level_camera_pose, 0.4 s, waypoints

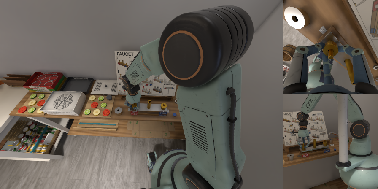R -50 604 327, 0 100 -1, 96 0 27, 34, tips 0 -26 146, 15 20 145, -23 -5 142. Base. Camera 689, 0 82 57, 100 0 0
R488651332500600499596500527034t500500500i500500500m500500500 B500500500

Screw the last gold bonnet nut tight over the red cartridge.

R487651332500600499599500515018t500523488i487469487m522509496
